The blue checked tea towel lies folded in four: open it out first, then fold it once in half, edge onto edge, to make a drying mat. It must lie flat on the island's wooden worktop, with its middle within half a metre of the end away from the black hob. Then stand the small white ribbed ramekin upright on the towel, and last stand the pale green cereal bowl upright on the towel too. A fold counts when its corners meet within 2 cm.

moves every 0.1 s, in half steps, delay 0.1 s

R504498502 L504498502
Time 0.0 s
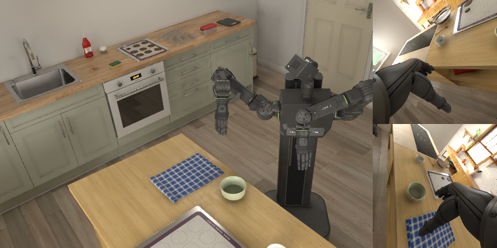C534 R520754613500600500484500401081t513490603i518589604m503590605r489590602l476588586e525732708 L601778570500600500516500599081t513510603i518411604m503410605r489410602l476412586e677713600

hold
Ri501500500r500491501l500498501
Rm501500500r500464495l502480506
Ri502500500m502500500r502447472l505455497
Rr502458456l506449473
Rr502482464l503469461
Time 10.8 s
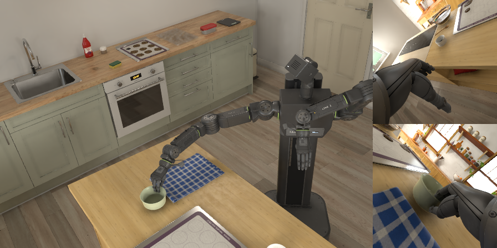C534 R432815577480593469451463421001t512536603i521548605m506550606r492536547l482535543e504779662 L600778570500600500516500599081t513510603i518411604m503410605r489410602l476412586e678713601

R504500502t506523488i497491496m498484491
Rt502508497i499497499m499494498
Rt499500500i501500500m499501500
Rt499499500i501501500m498502500
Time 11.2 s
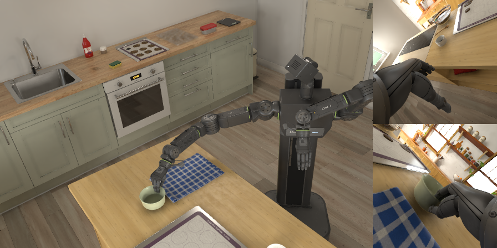C534 R432815577480593468450463422001t514536604i520549605m508550605r492536547l482535543e504779662 L601778570500600500516500599081t513510603i518411604m503410605r489410602l476412586e678713601

R503500504t499498500i500501500m499502500
Rt500498500i500501500m499502500
Rt500492500i500505500m500505500r500500501l500499501
R504498502t500486500i500512499m500510499r500499504
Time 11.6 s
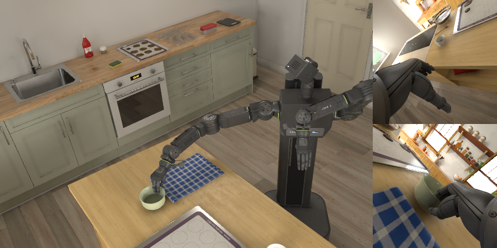C534 R432815577480593468450463422007t512533604i521551605m506554606r492536547l482535543e504779662 L600778570500600500516500599081t513510603i518411604m503410605r489410602l476412586e678713601

Rt500482501i499516500m500513499l500498504
Ri499510500m499508499r500499508
Rt500492500i499503500r499499507
Rr499499506l501500501
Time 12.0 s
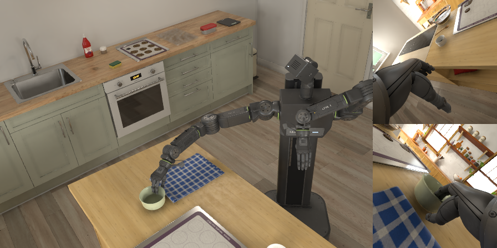C534 R432815577480593468450463422037t512516605i521566605m506566605r492534552l482533546e504779662 L600778570500600500516500599081t513510603i518411604m503410605r489410602l476412586e678713601

Rr499500504l501500501
R504498502l501500501
Rr500500502l500500501
Rl500500501
Rl500500502
hold
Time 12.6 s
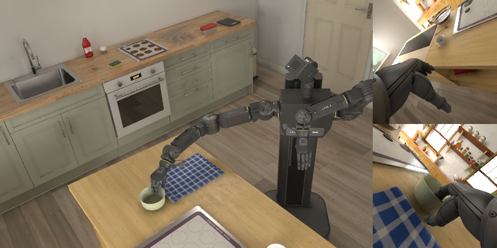C534 R432815577480593468450463422040t512513604i520566605m505566605r491533559l482533549e504779662 L601778570500600500516500599081t513510603i518411604m503410605r489410602l476412586e678713601

Rr501500500
Rr501500499
hold
Rr500500498
Rr500500497
R504490504r500501497
R507480508r500501497
R512456517
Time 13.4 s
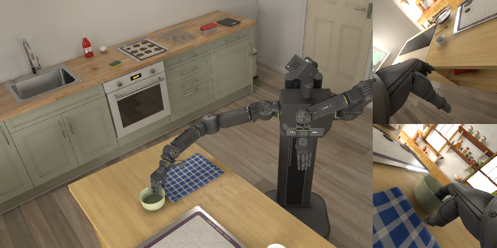C534 R432815577480593469450463421040t512513604i520566605m505566605r492534556l482533550e504779662 L600778570500600500516500599081t513510603i518411604m503410605r489410602l476412586e678713601

R515436523
R519430525r500500501
R518436522
R512456515
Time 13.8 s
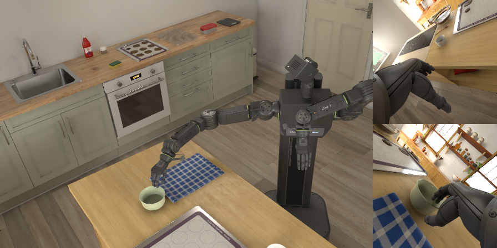C534 R434806580480593469450463422040t512513604i520566605m505566605r492534555l482533550e503775667 L601778570500600500516500599081t513510603i518411604m503410605r489410602l476412586e678713601

hold
hold
hold
hold
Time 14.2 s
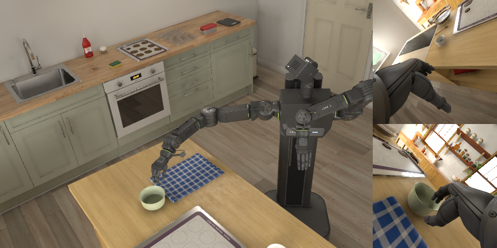C534 R434802581480593469450463422040t512513604i520565605m505566605r492534556l482533550e503772670 L600778569500600500516500599081t513510603i518411604m503410605r489410602l476412586e678713601

hold
R523494512t500494500i500506500m500506500
R545490523t500488500i500512500m500511500
R576486536t500484500i500514500m500515500
R598486545501502498500t500483499i500516500m500517500e516418589
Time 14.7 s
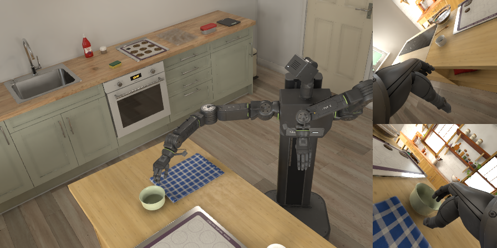C534 R438801583480593469450463422057t512505605i520574605m505574605r492534556l482533550e503770673 L600778569500600500516500599081t513510603i518411604m503410605r489410602l476412586e678713601

R618490550505506494500t500487498i500512499m500513500e523418588
R629496551509510491500t500493499
R634504550513516487500
R635510548515522483500i500503499
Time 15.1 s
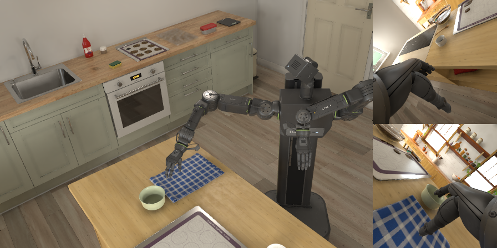C534 R455800590481594472447466422081t512490603i520586605m505589605r492534556l482533550e506757687 L601778570500600500516500599081t513510603i518411604m503410605r489410602l476412586e678713601

R636512546519526480500
R636514546520528479500
R634516545522528479500
R634516545522528479500
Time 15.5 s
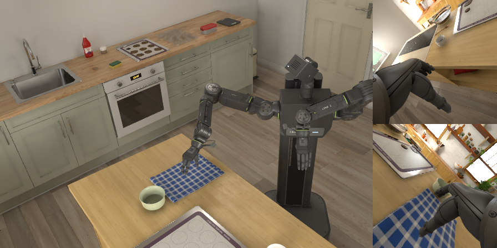C534 R476802597487598483434479428081t512490603i520589604m505590605r492534556l482533550e510750694 L600778570500600500516500599081t513510603i518411604m503410605r489410602l476412586e678713600

R629516542522528479500
R619514540521526481500
R597512533517522484500
R574510526514516489500
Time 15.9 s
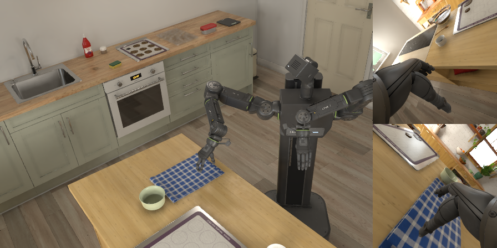C534 R496805604496600495422493437081t512490603i520589604m505590605r492534556l482533550e511748696 L601778570500600500516500599081t513510603i518411604m503410605r489410602l476412586e678713600

R547506517
R527502509504504496500
hold
hold
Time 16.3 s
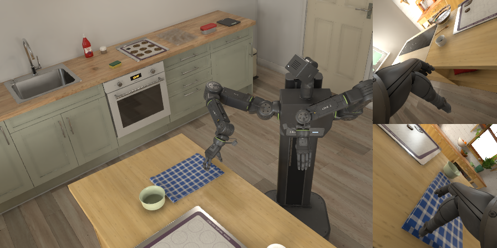C534 R503806606499600500419499441081t512490603i520589604m505590605r492534556l482533550e510748695 L600778570500600500516500599081t513510603i518411604m503410605r489410602l476412586e678713600

hold
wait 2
Ri499500500m500494501
Ri496500500m499472496
Ri494500500m499453478
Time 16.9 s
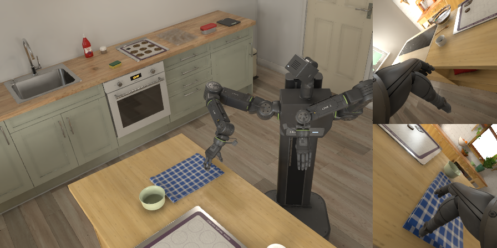C534 R503806606500600500419500441081t512490603i519589604m505585605r492534556l482533550e510748695 L600778570500600500516500599081t513510603i518411604m503410605r489410602l476412586e678713600

Ri494500499m500458463
Rm501477467
hold
Rm501498493
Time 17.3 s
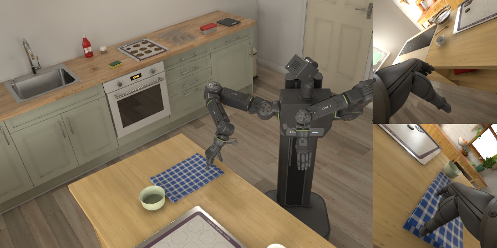C534 R503806606500600500419500441060t512490603i513588604m505537569r492534556l482533550e510748695 L600778570500600500516500599081t513510603i518411604m503410605r489410602l476412586e678713600

Rm500500495
hold
hold
hold
hold
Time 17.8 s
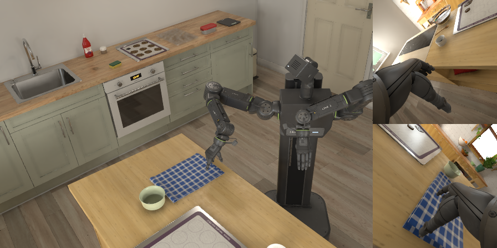C534 R503806606500600500419500441060t512490603i513589603m505537562r492534556l482533550e510748695 L600778570500600500516500599081t513510603i518411604m503410605r489410602l476412586e678713600

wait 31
R502502501t500504501i500489502
R502506501t500510501i500483502
R502512501t500512501i500484501
R504516502t500512500i500495500
R504520502t500511500i500496500
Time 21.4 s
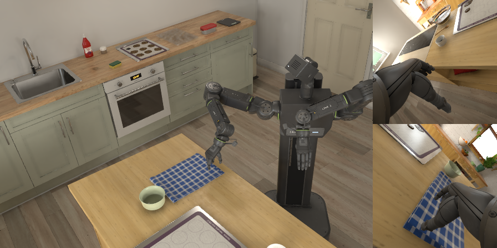C534 R503808606500600500419500441041t512501605i513572605m505537562r492534556l482533550e510748694 L600778570500600500516500599081t513510603i518411604m503410605r489410602l476412586e678713600

R502522501i500490499m500500499r500500499
R502522501t500501500i500498500m501500500r499500500
R502524501t500503500i500497500m500499500
R502522501t500501500i500503501m500500501
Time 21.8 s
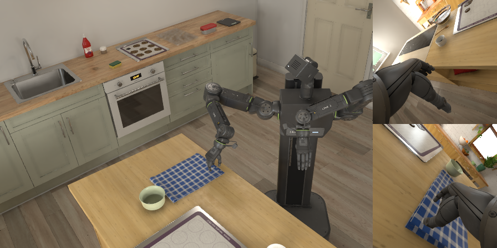C534 R503811606500600500419500441031t512508605i513567605m506537562r492534555l482533550e510749693 L600778570500600500516500599081t513510603i518411604m503410605r489410602l476412586e678713600

R502524501
R503524499i500502500
R503524499
R503522499
